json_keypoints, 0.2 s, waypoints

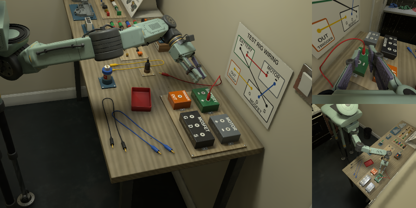R 877 -147 117, 34 -84 -42, -92 -39 5, 22. Base. Camera 357 -1057 811, 28 72 -64, 95 -29 9
{"arm": {"points": [837.3, -45.8, 168.1, 897.0, -138.5, 116.2, 858.0, -155.1, 118.3]}, "base": [0.0, 0.0, 0.000]}

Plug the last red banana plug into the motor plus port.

{"arm": {"points": [833.4, -26.7, 206.1, 885.9, -106.4, 130.3, 848.4, -125.4, 136.2]}, "base": [-0.4, -0.2, 0.000]}
